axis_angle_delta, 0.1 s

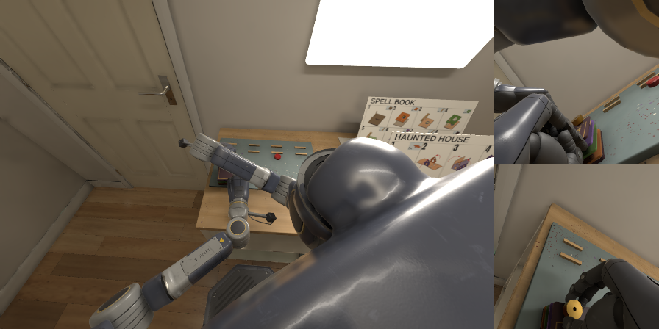R 495 -271 68, 0 0 -100, 50 -87 0, 13, tips 15 32 124, 24 60 126, 6 60 125, -10 41 63, -22 40 56. L 375 -281 52, 52 -44 -73, -56 47 -68, 0, tips 21 -44 80, 18 -47 124, 6 -43 74, -10 -40 66, -22 -39 60. Base. Head -41 52. Camera 90 -51 626, 46 -41 -79, -66 -75 0

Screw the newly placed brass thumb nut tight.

right position: 0.0 0.0 -0.1; gripper: 2.2; thumb: 0.0 -0.6 0.0; index: 0.0 0.7 0.0; middle: 0.1 0.8 0.0; ring: 0.0 0.0 0.1; little: 0.1 0.0 0.1
left position: 0.0 0.2 0.0; gripper: 0.0; thumb: 0.0 0.0 0.0; index: 0.0 -0.1 0.0; middle: 0.0 0.0 0.0; ring: 0.0 0.0 0.0; little: 0.0 0.0 0.1
base: 0.0 0.0 0.0
head: 0.1 0.0
